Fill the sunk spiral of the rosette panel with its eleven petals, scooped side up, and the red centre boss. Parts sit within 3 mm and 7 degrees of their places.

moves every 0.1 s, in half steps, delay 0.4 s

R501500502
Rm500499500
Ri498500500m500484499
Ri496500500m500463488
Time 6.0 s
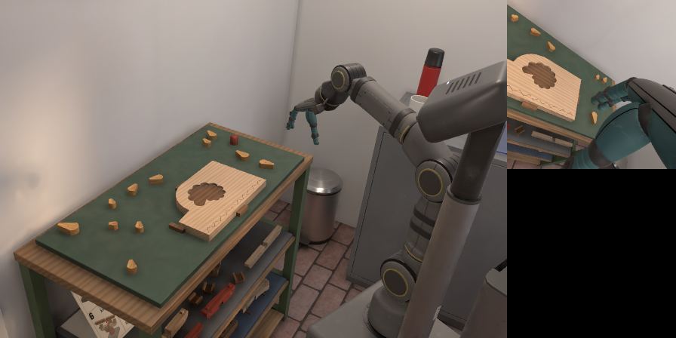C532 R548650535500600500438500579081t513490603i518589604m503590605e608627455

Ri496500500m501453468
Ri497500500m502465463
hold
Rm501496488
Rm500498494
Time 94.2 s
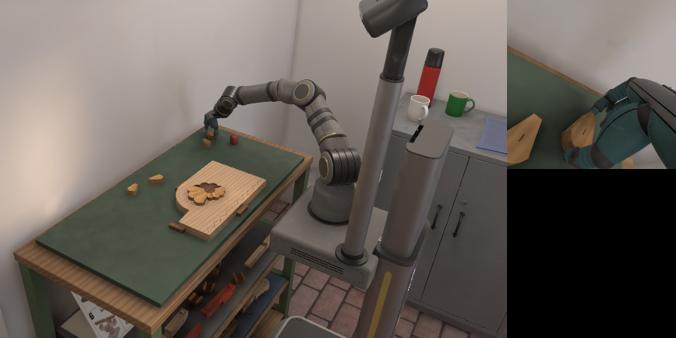C532 R482726671500600500444500583031t512510604i513570605m505537562e560656608

R500480500t500509499i500491499
R500466500m500500497e514496504
R500454500t501508499i501492499m500500497e519498505
R501444497500496500500e525498506
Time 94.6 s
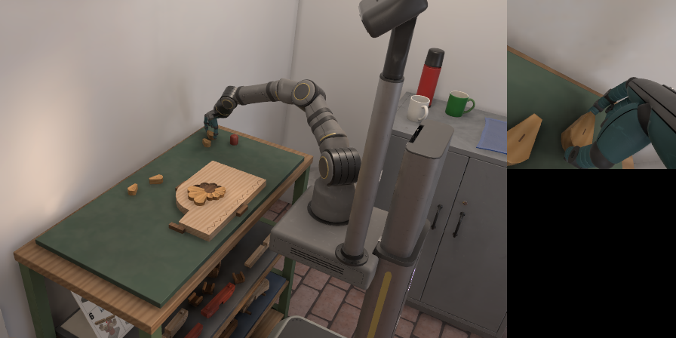C532 R482726671500600500444500583028t513512604i513569606m505537559e560656608

R500442493500490500500m500500498
R502448483500480500500i500493500m500501498
R500458472500470500500
R498472462500460500500
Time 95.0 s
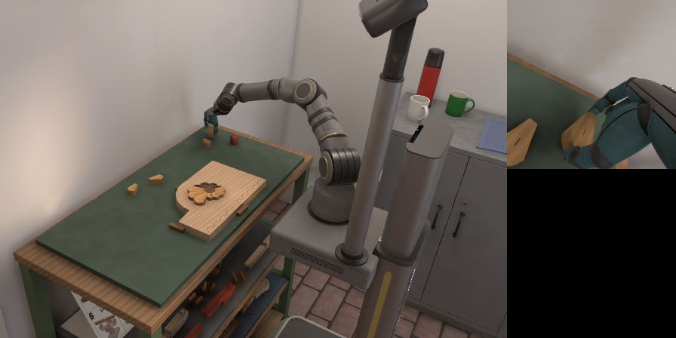C532 R482721671500600500444500583029t513512604i513568605m505537555e562655608

R499484454500454500500t500507499
R499494452500450500500m500500501
R500498449500446500500
R500498449498446501500
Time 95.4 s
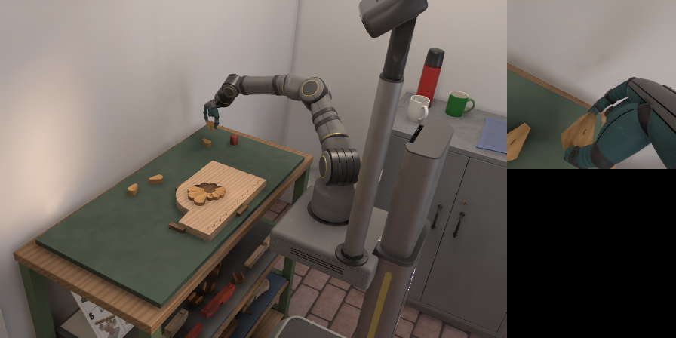C532 R482713668500600500434500575029t513512604i512569605m505538553e567653609

R499498447498444501500
R497498448498446501500
R497500448500446500500
R498500450500446500500
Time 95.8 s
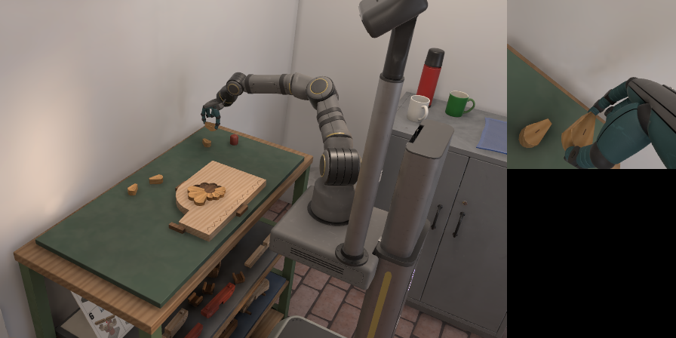C532 R482713661500600500418500557029t513512604i512569605m505538554e573654610

R498500450500444500500
R500500449500444500500
R497498448500444500500
R499498447500446500500e498520508
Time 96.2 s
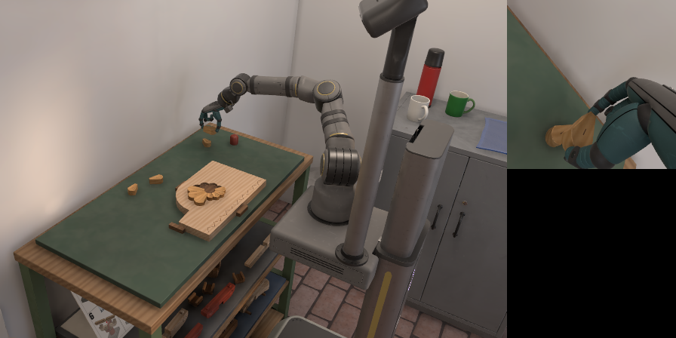C532 R482712652500600500404500528029t513512604i512569605m505538554e577658612

R498498450500446500500e490510503
R498500450497446499500e487506501
R497500448497446499500e481502499
R499500447499446498500e478498499
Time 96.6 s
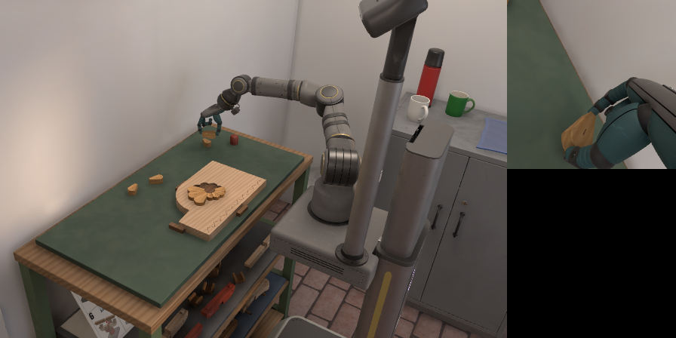C532 R482712644500600500400500498029t513512604i512569605m505538554e578663614

R499500447500446500500e478500499
R500498449500446500500e477506500
R497500448500444500500e473504497
R497498448500444500500e472502496
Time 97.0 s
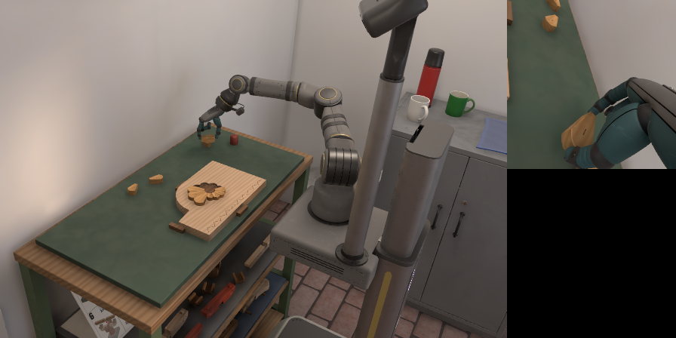C532 R481713636500600500405500470029t513512604i512569605m505538554e576663614

R497498448500444500500e467502496
R500498449500446500500e470506497
R500500449499446498500t499507500e464502493
R498500450499446498500e462498490
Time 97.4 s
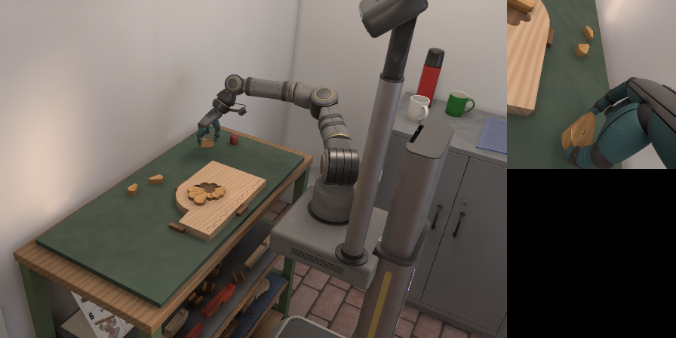C532 R481712629500600500415500447029t513512604i512569605m505538554e572664614

R497500448499446498500e459498489
R497498448498446501500
R499500447500446500500
R500500449500446500500
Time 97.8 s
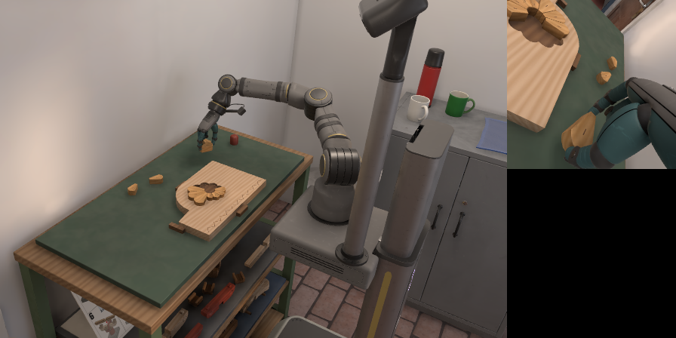C532 R481713620501600500437501422029t512512604i512569606m505538554e567664613

R500500449500446500500
R499500447499446498500
R497498448499446498500e457496479
R497498448499446498500e455490475
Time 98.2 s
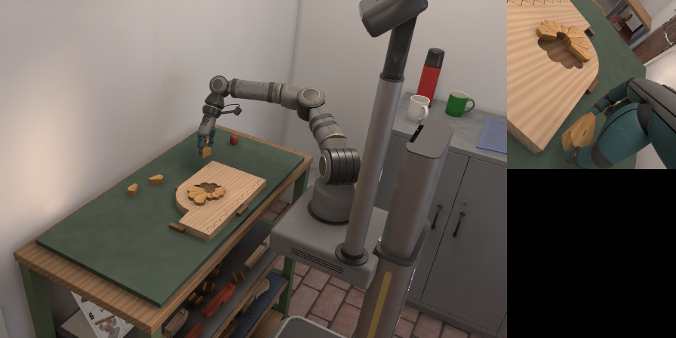C532 R481712612500600500462501408029t512512605i512569606m505538554e561664612

R498498450500444500500
R500498449500446500500
R500500449500446500500
R500500449500446500500e459492473
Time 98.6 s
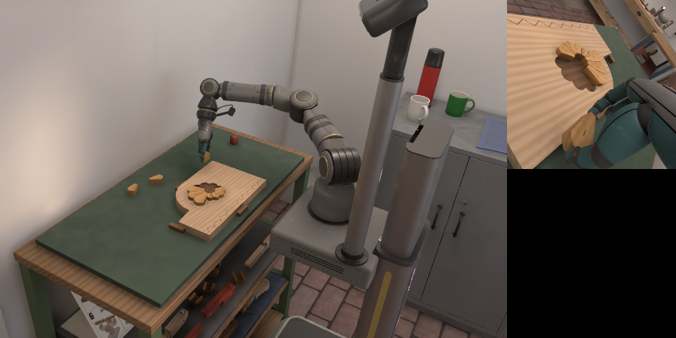C532 R481713605501600500486500401029t512512605i512569606m505538554e555665609

R500500449500446500500e458490471
R499498447500446500500e457490470
R500498449500446500500
R498500450500446500500t501508499
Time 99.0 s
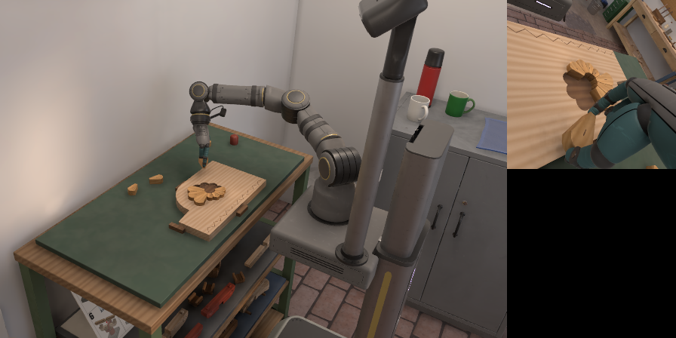C532 R480713596500600501519501402029t512512605i512569606m505538554e549664606

R498502450500444500500
R499506447500444500500e464494466
R500510449500446500500e465490465
R499512452500450500500
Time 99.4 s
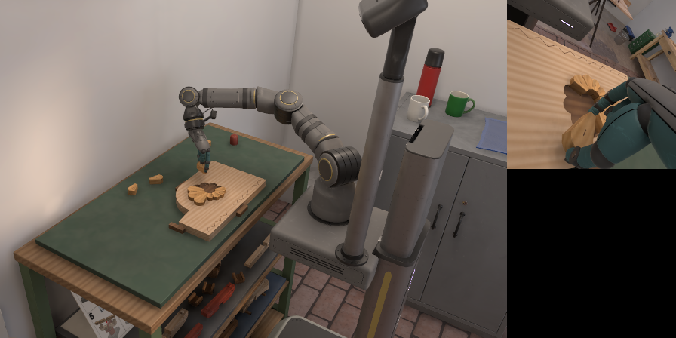C532 R480712589500600501543501410029t512512605i512569606m505538554e543663601

R501512458500456500500
R500510468500466500500
R500508477500476500500
R500504488500486500500
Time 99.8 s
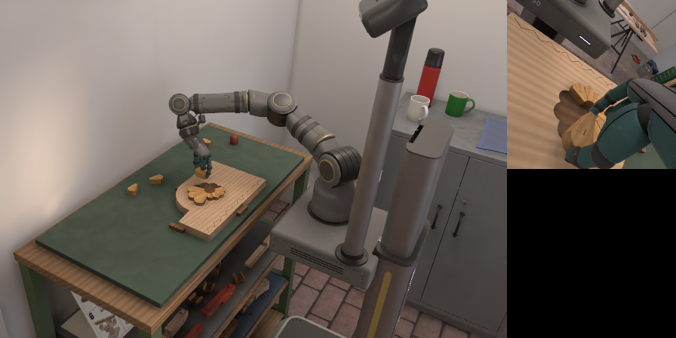C532 R480714581500600501568501426029t512512604i512569606m505538554e537662596

hold
hold
hold
hold
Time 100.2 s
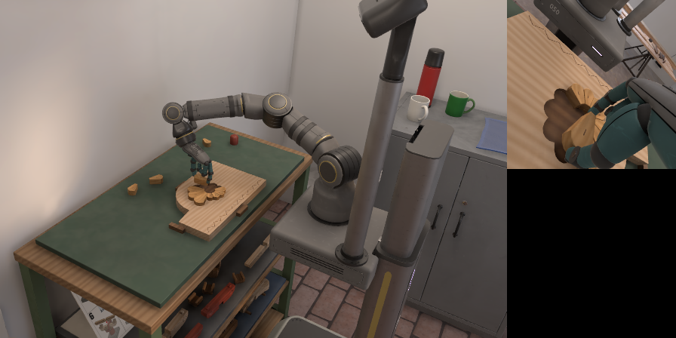C532 R480715576500600501580501440029t512512604i512569606m505538554e535663594

hold
hold
R503498501
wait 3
R499504503t502507499
R499508503499502498500
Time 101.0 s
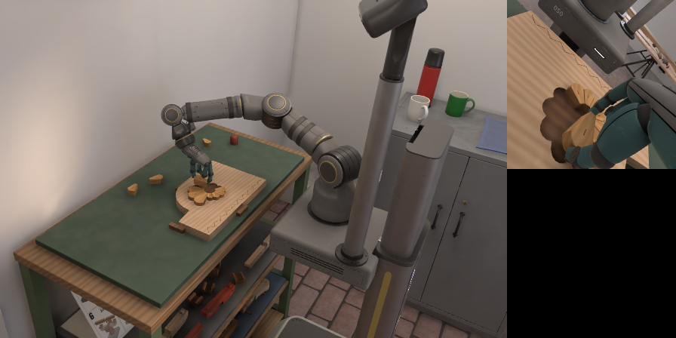C532 R480715576500600501581501441029t512512604i512569606m505538554e535663594

R499512503499504498500
R499514503
R501516502500502500500
R502518499
R502518499
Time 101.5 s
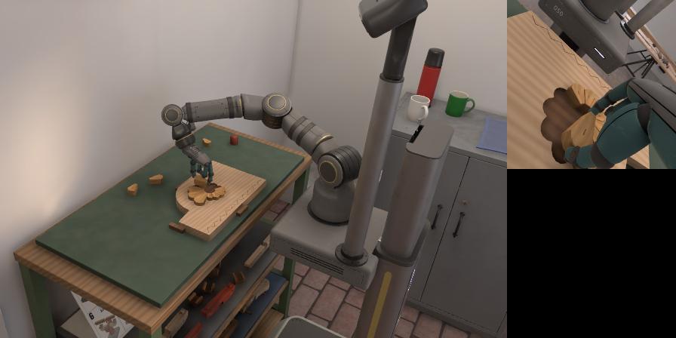C532 R480716576500600501580500441029t513512604i512569606m505538554e534663594

R500518500
R498516501
R497514502
R495510503
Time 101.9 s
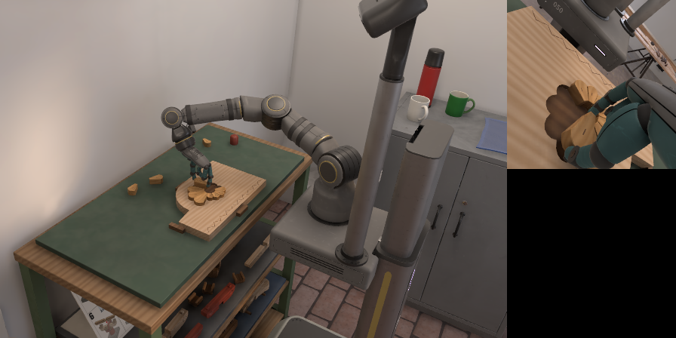C532 R480719576500600501580500440029t513512604i512569606m505538554e534664594

R493506504t499507499
hold
hold
hold
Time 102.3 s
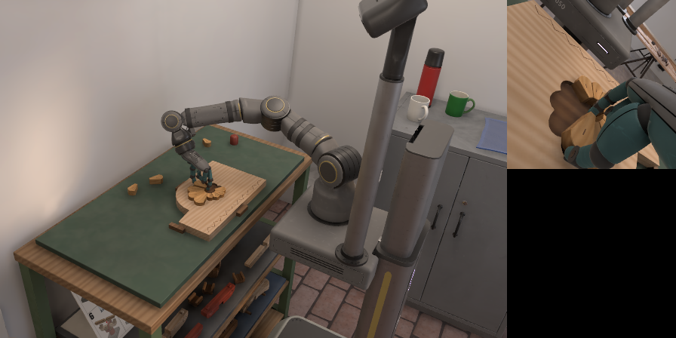C532 R480721576500600501580500440029t513512604i512569606m505538554e534666594

hold
R500500500t501505500i501494500
Rt500502500i500498500
Rt500499500i500501500
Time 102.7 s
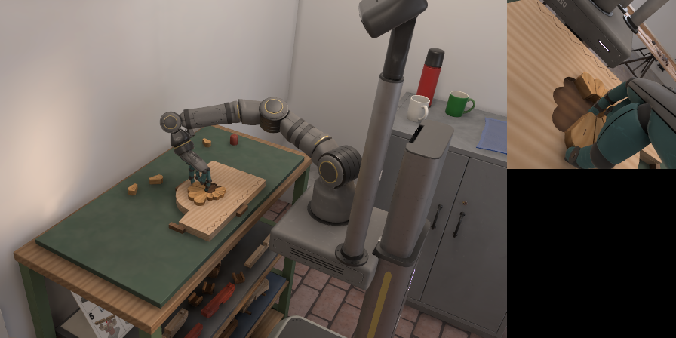C532 R479722576500600501580500440029t512512604i512569606m505538554e533666594

Rt500499500
R501498502t500498500i500502500
R501494502t500498500i500503500
R501484502t500494500i500505500m500500501
R501474502i500503500m500499504
R498464501500504500500m500499506
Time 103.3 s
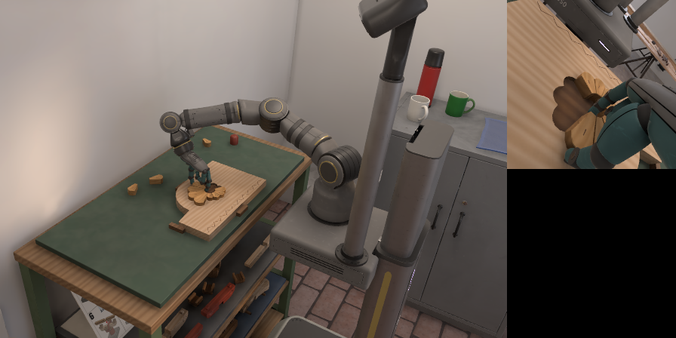C532 R479722576500600501580500440032t512510604i512571606m505538554e533666594

R495460503500510500500m500499506
R489462504500520500500t501499500
R483466507500530500500m500500502
R476474510500540500500m500500501
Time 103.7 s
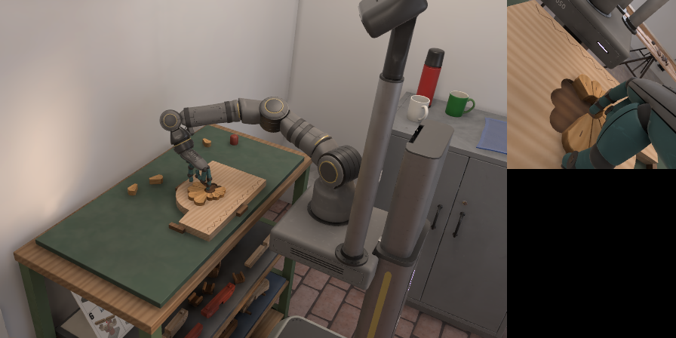C532 R479719576500600501580500440038t512505604i512574606m505537558e533665593

R472482512500546500500m500500501
R469490514500552500500
R467494515498554501500
R467498515498554501500
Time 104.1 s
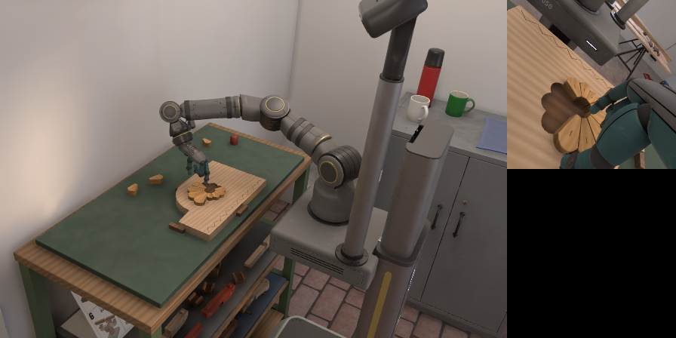C532 R476714577501600501571500430039t513504604i512574606m505537562e533664593

R467498515498554501500
R467500515500554500500
R467498515500554500500e511496507
R467500515500554500500e511492507
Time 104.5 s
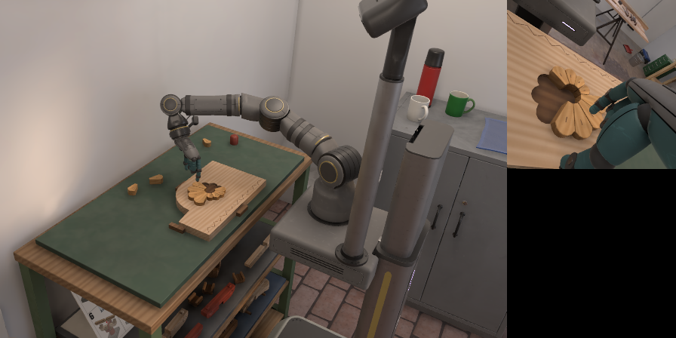C532 R471712579501600500549500413039t513503604i512574606m505537562e533665593

R466498513501556502500
R466500513501556502500
R466498513501554502500
R467498515498554501500
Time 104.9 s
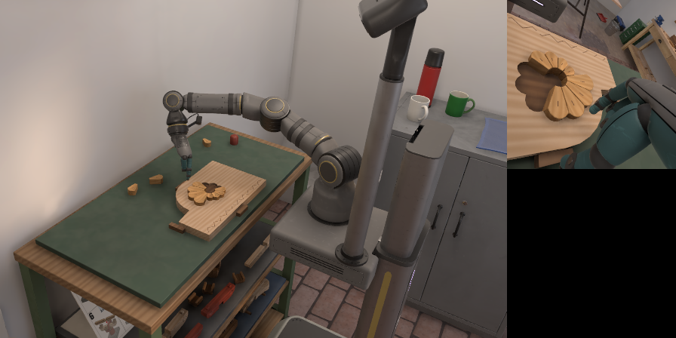C532 R466712581501600500522500402039t513503604i512574606m505537562e534665594

R467498515498554501500
R467500515498554501500
R467498515500556500500
R468498512500554500500
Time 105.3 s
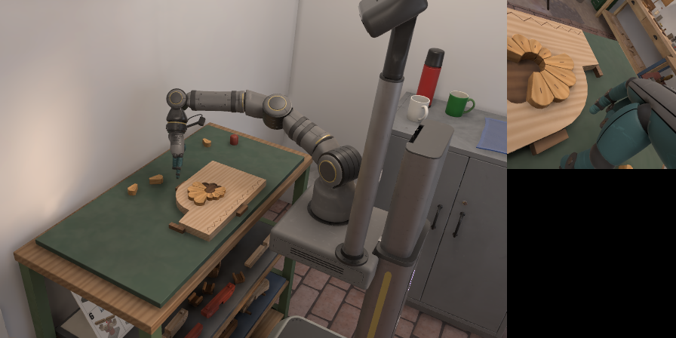C532 R461712583501600500493500400039t513503604i512574606m505537562e536664596

R469498514501554502500
R469500514501554502500
R467500515501554502500
R466500513499556503500
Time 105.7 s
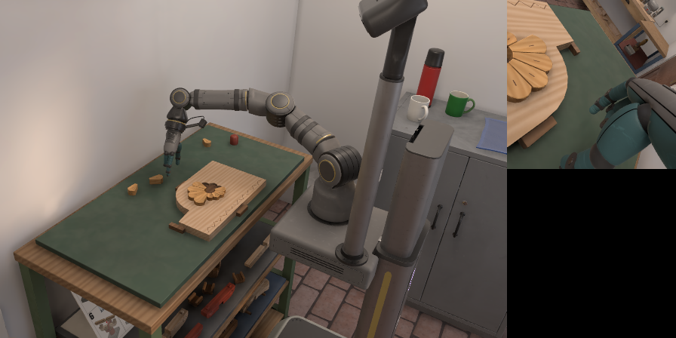C532 R456712585501600500464500407039t513503604i512574606m505537562e539662598

R466502513498556501500
R466504513498554501500
R467506515500554500500
R470508513501550502500
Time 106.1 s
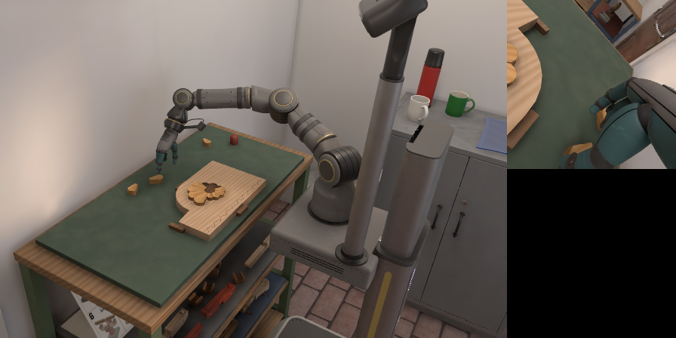C532 R450713587500600500436500423039t513503604i512574606m505537562e541660599

R472510512501546502500
R480508509501534502500
R485506506500524500500
R493504504500514500500
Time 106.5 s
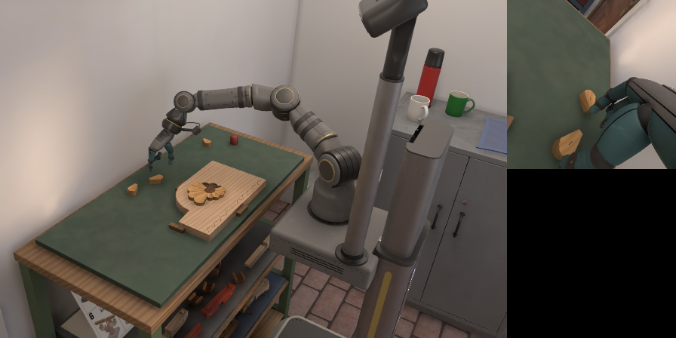C532 R445714589500600500417500444039t513503604i512574606m505537562e542657598

hold
R498500501
hold
hold
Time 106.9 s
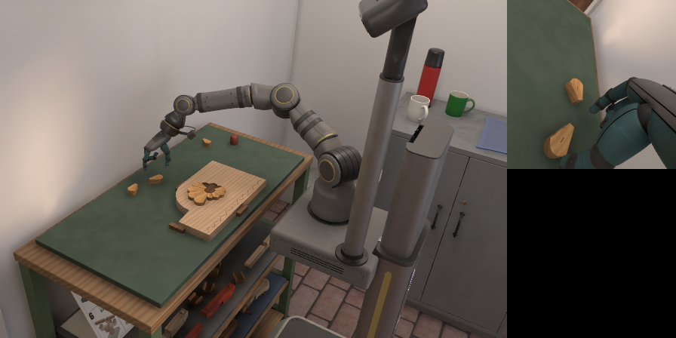C532 R442715590500600500410500455039t513503604i512574606m505537562e541655596

hold
R501510502
R503524501
R503534501
R502540499
R500542500501502502500
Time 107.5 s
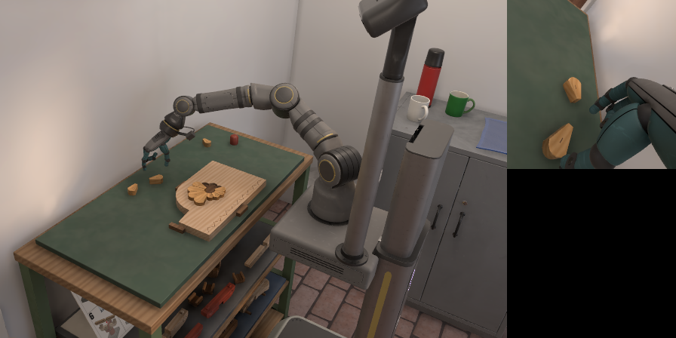C532 R442715590500600500410500456039t513503604i512574606m505537562e541655596

R502542499t500503500i500499500
R500534500t500506500i500497500
R501524502500500500500
R501514502t500505500i500496500
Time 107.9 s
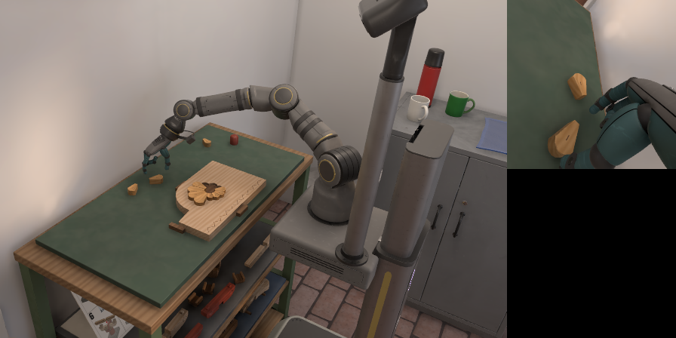C532 R442720590500600500410500456039t513504604i512574606m505537562e541657597

Rt500504500i500496500
R500502500t500504500i500496500
Rt500504500i500496500
R500500500t500504500i500495500
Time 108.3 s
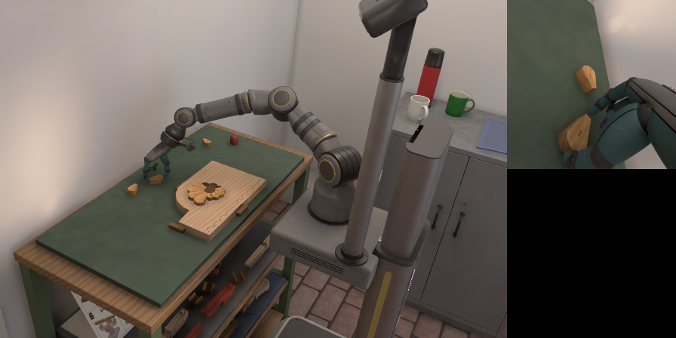C532 R442725590500600500410500457033t513508604i512572606m505537562e540659598

Rt500501500i500499500
Rt500505500i501495500m500500499
Rt500509499i501491499m500500497
Rt501511499i501489499
Rt501512498i501488498m500500497
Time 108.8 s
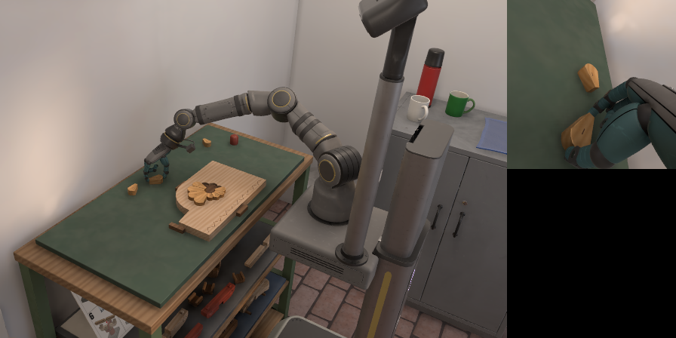C532 R442726590500600500410500457027t513512604i513567606m505537562e540659598

Rm500500497
R501492502t501510499i501490499
R501480502t501509499i501491499m500500497
R501464502
R502452499t501508499i501492499m500500498
R503444498500496500500m500500498
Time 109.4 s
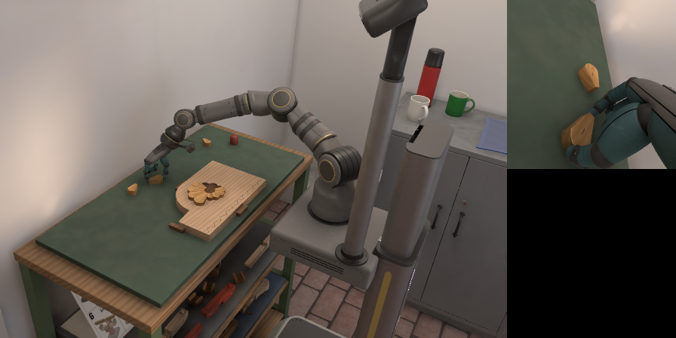C532 R442726590500600500410500457026t513513604i513566605m505537557e540659598

R510442497500492500500t500508499m500501498
R519448496500482500500
R528458493498472501500
R537474492500462500500
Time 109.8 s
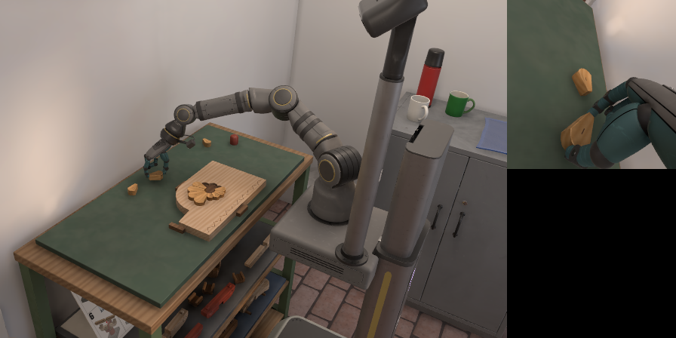C532 R443720590500600500410500456026t513513604i513566605m505537555e541657597

R542486489500456500500
R547494489500452500500
R550498487499450498500
R550498487499448498500t501507499i500493499m500500501
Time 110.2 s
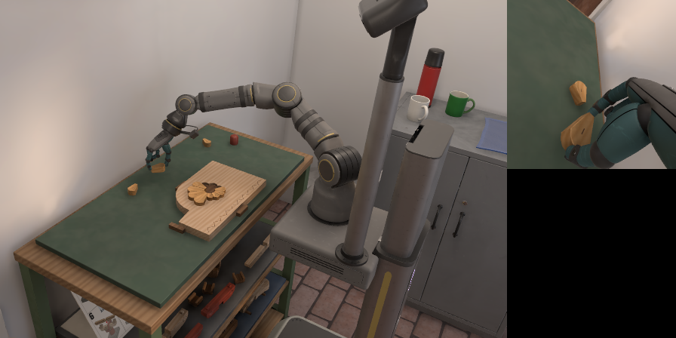C532 R446713589499600500416500446026t513513604i513566605m505538553e544655598

R550498487499448498500
R550498487500448500500
R550498487500448500500
R551500489500450500500
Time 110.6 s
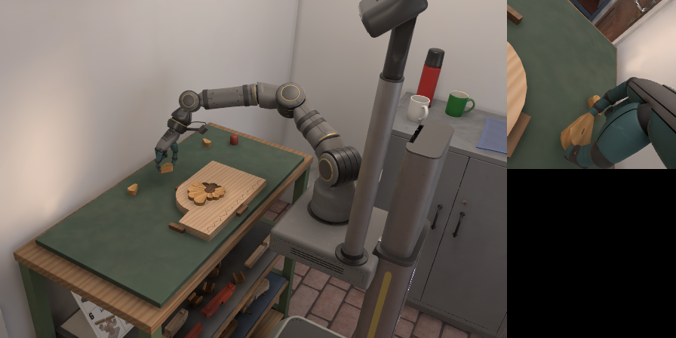C532 R454712587500600500435500424027t513513604i513567605m505538554e546657601

R550500487499450498500
R551500489499450498500
R550498487499448498500
R550500487500448500500
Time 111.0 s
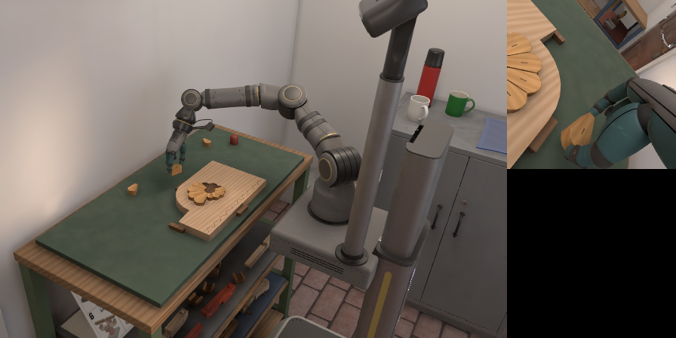C532 R461712585499600501456500410027t513513604i512567605m505538554e548659603

R550500487500448500500
R550500487500450500500
R550502487499450498500
R548504488499450498500
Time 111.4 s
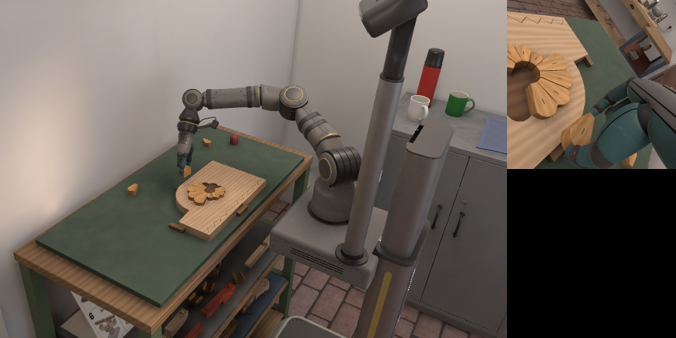C532 R470712583499600500485500401027t513513604i512567605m505538554e548660604

R548508488499450498500
R547510489500452500500
R542512489500458500500
R533510492500466500500
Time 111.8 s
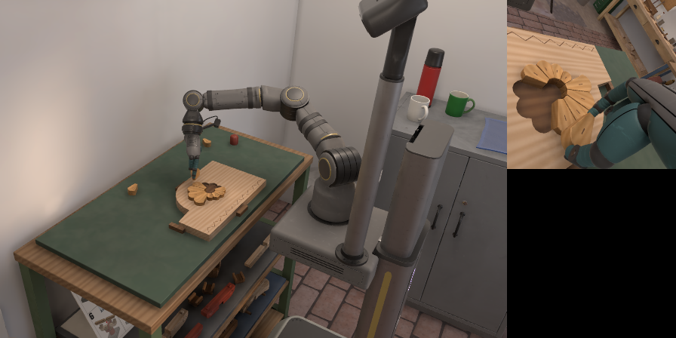C532 R476713581500600500508500400027t513513604i512567605m505538554e549661605

R522506494500476500500t499508499
R512504497
hold
R504500500
